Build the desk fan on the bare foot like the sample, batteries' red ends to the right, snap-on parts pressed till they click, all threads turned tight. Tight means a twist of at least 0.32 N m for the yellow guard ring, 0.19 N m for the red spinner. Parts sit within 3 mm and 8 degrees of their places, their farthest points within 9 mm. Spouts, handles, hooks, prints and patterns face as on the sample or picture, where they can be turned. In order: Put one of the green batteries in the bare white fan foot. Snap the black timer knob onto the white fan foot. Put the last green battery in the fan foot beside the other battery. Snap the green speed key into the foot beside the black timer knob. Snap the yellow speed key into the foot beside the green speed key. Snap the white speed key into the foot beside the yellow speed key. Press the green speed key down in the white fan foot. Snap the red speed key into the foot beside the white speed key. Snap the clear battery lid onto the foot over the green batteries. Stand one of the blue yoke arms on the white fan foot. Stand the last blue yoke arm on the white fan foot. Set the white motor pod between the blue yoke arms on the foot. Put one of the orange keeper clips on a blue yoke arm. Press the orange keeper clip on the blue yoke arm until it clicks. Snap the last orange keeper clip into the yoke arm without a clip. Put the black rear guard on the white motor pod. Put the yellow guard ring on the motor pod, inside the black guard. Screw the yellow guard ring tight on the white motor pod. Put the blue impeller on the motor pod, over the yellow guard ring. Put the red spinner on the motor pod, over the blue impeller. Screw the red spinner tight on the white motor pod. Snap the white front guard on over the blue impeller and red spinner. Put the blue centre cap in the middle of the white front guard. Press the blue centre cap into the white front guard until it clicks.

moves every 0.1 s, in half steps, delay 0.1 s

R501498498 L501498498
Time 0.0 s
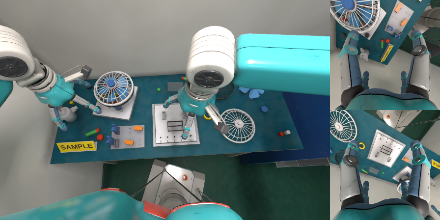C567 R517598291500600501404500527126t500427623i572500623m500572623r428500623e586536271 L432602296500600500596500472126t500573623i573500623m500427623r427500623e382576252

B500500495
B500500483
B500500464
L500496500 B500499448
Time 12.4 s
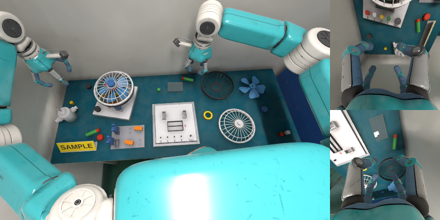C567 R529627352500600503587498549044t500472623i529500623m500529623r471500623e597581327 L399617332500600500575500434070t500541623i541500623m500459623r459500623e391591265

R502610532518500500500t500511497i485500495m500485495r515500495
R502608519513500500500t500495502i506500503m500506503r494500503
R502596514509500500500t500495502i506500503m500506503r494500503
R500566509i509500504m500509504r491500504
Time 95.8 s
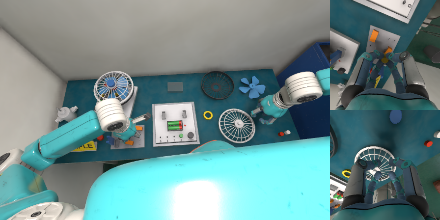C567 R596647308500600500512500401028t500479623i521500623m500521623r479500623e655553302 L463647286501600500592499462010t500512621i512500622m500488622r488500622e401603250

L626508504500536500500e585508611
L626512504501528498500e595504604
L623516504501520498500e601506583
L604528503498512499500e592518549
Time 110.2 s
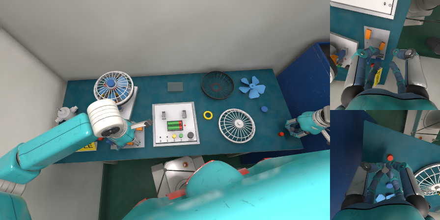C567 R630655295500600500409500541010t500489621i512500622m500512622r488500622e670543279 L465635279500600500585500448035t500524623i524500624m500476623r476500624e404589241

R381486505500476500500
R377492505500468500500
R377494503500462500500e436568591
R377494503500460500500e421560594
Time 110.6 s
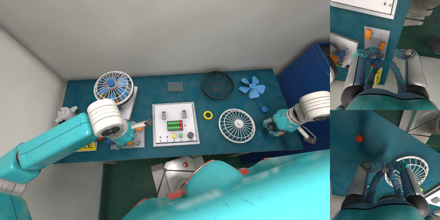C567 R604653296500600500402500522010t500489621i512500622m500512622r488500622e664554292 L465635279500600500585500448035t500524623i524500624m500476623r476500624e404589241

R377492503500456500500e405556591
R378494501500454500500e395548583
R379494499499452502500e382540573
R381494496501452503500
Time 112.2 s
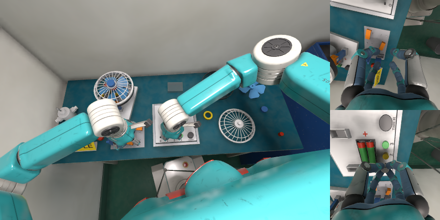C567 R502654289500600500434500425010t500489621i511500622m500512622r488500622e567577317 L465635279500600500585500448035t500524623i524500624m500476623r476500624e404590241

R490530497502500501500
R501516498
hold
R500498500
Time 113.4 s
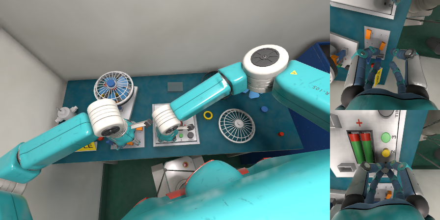C567 R499659288501600502434502425010t500489621i511500622m500512622r488500622e562581313 L465635279500600500585500448035t500524623i524500624m500476623r476500624e404590241

R501498498
hold
hold
hold
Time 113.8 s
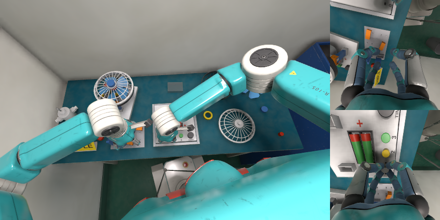C567 R499659288502600503434503425010t500489621i511500622m500512622r488500622e561581313 L465635279500600500585500448035t500524623i524500624m500476623r476500624e404590241

R501494498
R501490498
R500490500
R500490500
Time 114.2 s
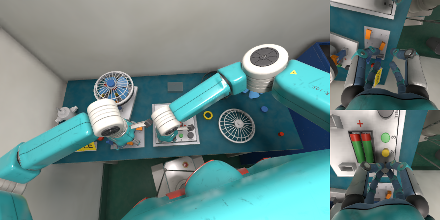C567 R499658288501600503434503425010t500489621i511500622m500512622r488500622e561580313 L465635279500600500585500448035t500524623i524500624m500476623r476500624e404590241

hold
R501496498
hold
hold
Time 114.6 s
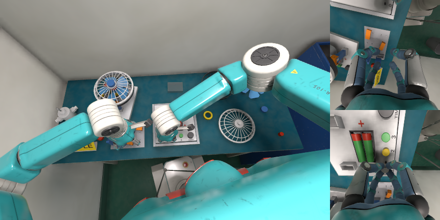C567 R499657288502600503434503425010t500489621i511500622m500512622r488500622e561580313 L465635279500600500585500448035t500524623i524500624m500476623r476500624e404590241

hold
hold
Rt500526480i463500464m500462463
hold
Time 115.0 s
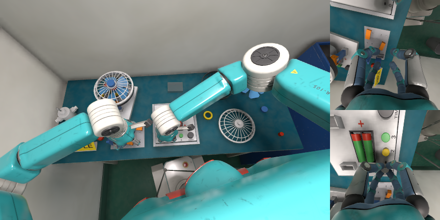C567 R499657288502600503434503425010t500489621i511500622m500512622r488500622e561580313 L465635279500600500585500448035t500524623i524500624m500476623r476500624e404590241

hold
hold
hold
hold
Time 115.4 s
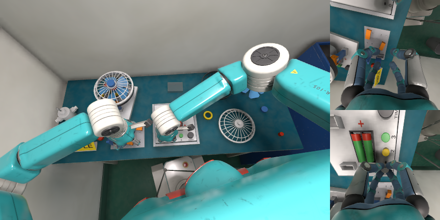C567 R499657288502600503434503425010t500489621i511500622m500512622r488500622e561580313 L465635279500600500585500448035t500524623i524500624m500476623r476500624e404590241

hold
hold
hold
L490496502
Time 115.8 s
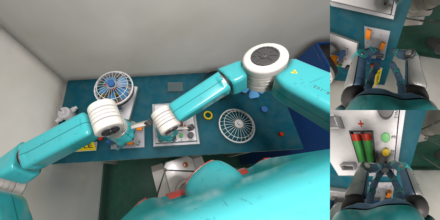C567 R499657288502600503434503425010t500489621i511500622m500512622r488500622e561580313 L465635279500600500585500448035t500524623i524500624m500476623r476500624e404590241

L478492504500506500500
L462490508500524500500
L453488512500544500500
L451486513500564500500
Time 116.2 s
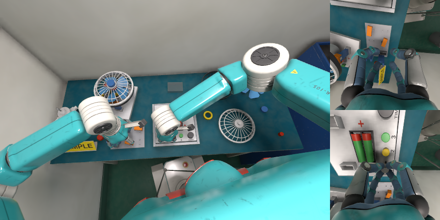C567 R499657288502600503434503425010t500489621i511500622m500512622r488500622e561580313 L459634281500600499579500438035t500525623i524500624m500476623r476500624e401587239

L451486513500578500500
L454488510502584501500
L457488510502588501500
L460488509500588500500
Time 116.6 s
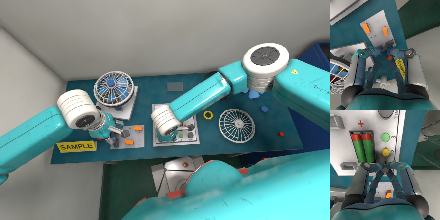C567 R499657288502600503434503425010t500489621i511500622m500512622r488500622e561580313 L449632283500600500533500406035t500525623i524500624m500476623r476500624e396579235

L459488510500588500500
L456490511500586500500
L453488512500584500500
L449486512500572500500
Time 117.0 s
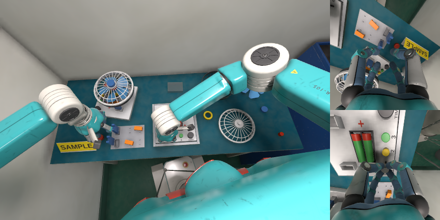C567 R499657288502600503434503425010t500489621i511500622m500512622r488500622e561580313 L440630286500600500470500405035t500525623i524500624m500476623r476500624e393573231

L448486514502554501500
L459488510502530501500
L470492505
L486494502499502502500
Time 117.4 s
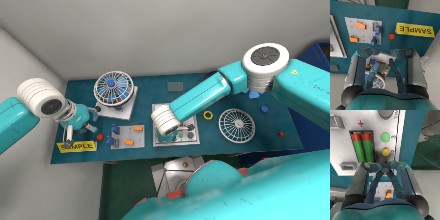C567 R499657288502600503434503425010t500489621i511500622m500512622r488500622e561580313 L430628289500600500441500420035t500525623i524500624m500476623r476500624e391568228

L496496500
hold
hold
hold
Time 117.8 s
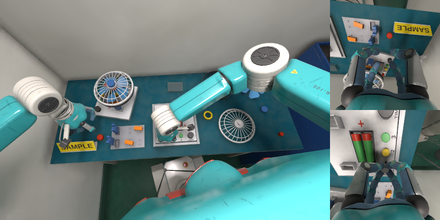C567 R499657288502600503434503425010t500489621i511500622m500512622r488500622e561580313 L428627289500600500440500420035t500525623i524500624m500476623r476500624e391567228

R501502498497498501500
R501506498496498503500
R503508499494500504500
R503510499494500504500
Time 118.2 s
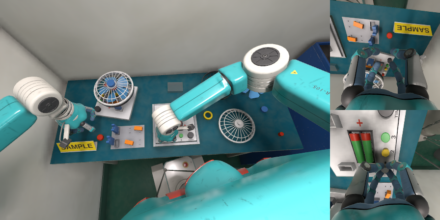C567 R500659288500600501435501424010t500489621i511500622m500512622r488500622e562580313 L428627289500600500440500420035t500525623i524500624m500476623r476500624e391567228

R501510498
R502508496 L501498498
R500508496
R501508498
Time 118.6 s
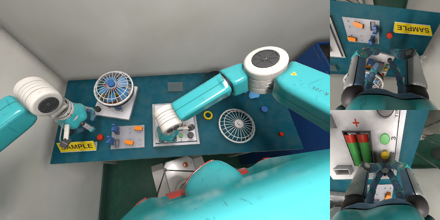C567 R500661288499600499435498424010t500489621i511500622m500512622r488500622e563582313 L428627289500600500440500420035t500525623i524500624m500476623r476500624e391567228

R500510500
R503510499
R503508499
R503510499t500525481i463500465m500462462r538500462
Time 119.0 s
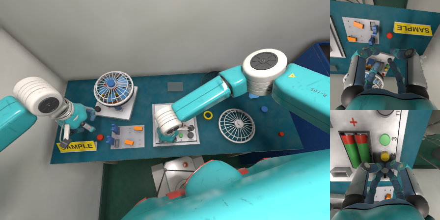C567 R500663288499600499435498424010t500489621i511500622m500512622r488500622e563584313 L429627289500600500440500420035t500525623i524500624m500476623r476500624e391567228

R504514500
R504518500
R504522500
R506526501t500527479i462500464m500463465r537500465
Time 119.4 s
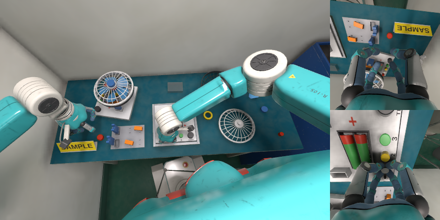C567 R500664288499600499435498424010t500489621i512500622m500512621r488500621e563584312 L429627289499600500440500420035t500525623i524500624m500476623r476500624e391567228

R506530501
R500498500500500500500
hold
R499500502
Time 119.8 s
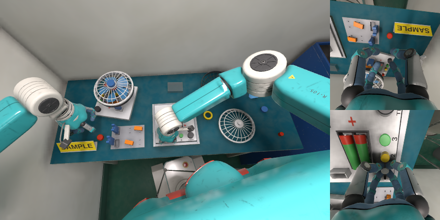C567 R500664288499600499435498424010t500489621i511500621m500512621r488500621e563585312 L429628289500600500440500420035t500525623i524500624m500476623r476500624e391567228

hold
hold
hold
R500498500
hold
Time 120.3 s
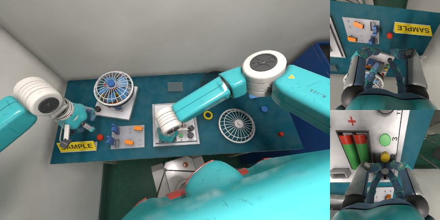C567 R500664288499600499435498424009t500489621i511500621m500512621r489500621e563585312 L429627289500600500440500420035t500525623i524500624m500476623r476500624e391567228

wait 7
Rt500519487i472500479m500473480r528500479
Rt500505498i492500497m500492497r508500497
Rt500499500i501500500m500501500r499500500
Rt500498500i502500500m500501500r498500500
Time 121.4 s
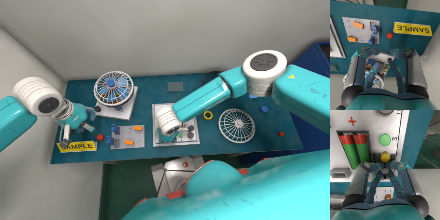C567 R500664288498600499435498424012t500488622i512500622m500513622r487500622e564584312 L429627289499600500440500420035t500525623i524500624m500476623r476500624e391567228

Rt500497499i502500499m500502499r498500499
Rt500495500i505500500m500504500r495500500
Rt500492501i508500501m500507501r493500501
Rt500493502i510500501m500507501r493500501
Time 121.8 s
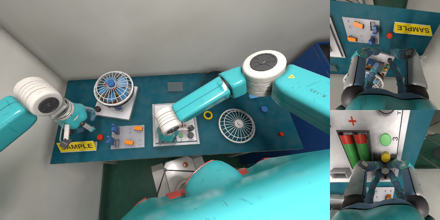C567 R500664288498600499435498424019t500484621i516500622m500517622r484500622e564585312 L429627289500600500440500420035t500525623i524500624m500476623r476500624e391567228

Rt500492502i510500501r493500501
Rt500493502i508500501r494500501
R500500500t500493502
Ri506500501r496500501
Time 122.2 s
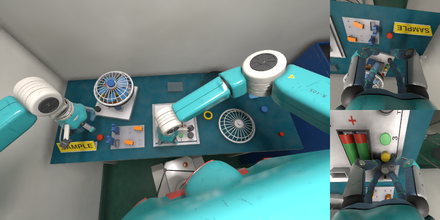C567 R499664288498600499435498424030t500479622i524500622m500522623r478500622e563584312 L428627289500600500440500420035t500525623i524500624m500476623r476500624e391567228

Rt500499501i499500500m500498500r501500500
Rt500504499i492500498m500492497r508500498
Rt500509497i484500495m500485494r515500494
R501500498t500498501i499500501m500503501r499500501
R499494497i503500502
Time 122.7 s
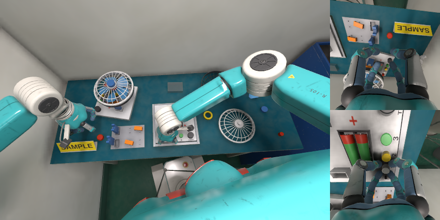C567 R499664288498600499435498424018t500483621i517500620m500515620r486500620e563584312 L429628289500600500440500420035t500525623i524500624m500476623r476500624e391567228

R501480498i506500503m500509504
R507468499t500496501m500504501
R520458501t500499500m500501500
R538460501501500498500t500501500i499500500m500497499r501500500
